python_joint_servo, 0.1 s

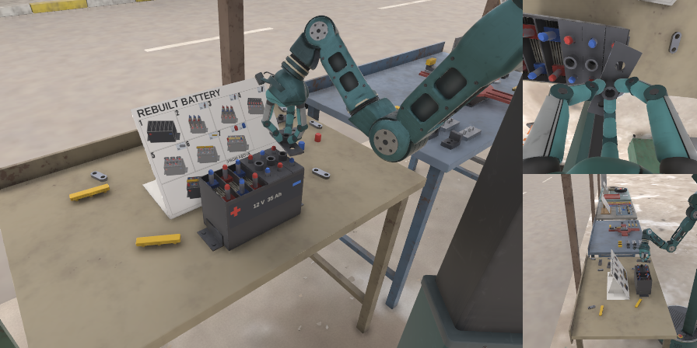R joints -43 22 110 37 -107 136, 335 325 230, 0 -1 -100, 28 -96 1, 16, tips 0 -16 152, 14 8 152, -14 8 151. Torso joints 825. Base. Camera -451 352 664, 82 3 -57, 5 -100 1
arm.servo_j([-0.755, 0.378, 1.914, 0.640, -1.873, 2.369])
arm.gripper.move(0.016)
arm.move_thumb(0.000, -0.016, 0.152)
arm.move_index(0.014, 0.008, 0.152)
arm.move_middle(-0.014, 0.008, 0.151)
torso.move(0.825)
base.move(0.000, 0.000, 0.000)

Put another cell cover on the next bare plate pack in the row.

arm.servo_j([-0.856, 0.427, 1.830, 0.662, -1.863, 2.310])
arm.gripper.move(0.015)
arm.move_thumb(0.000, 0.009, 0.137)
arm.move_index(-0.017, -0.011, 0.127)
arm.move_middle(0.016, -0.009, 0.129)
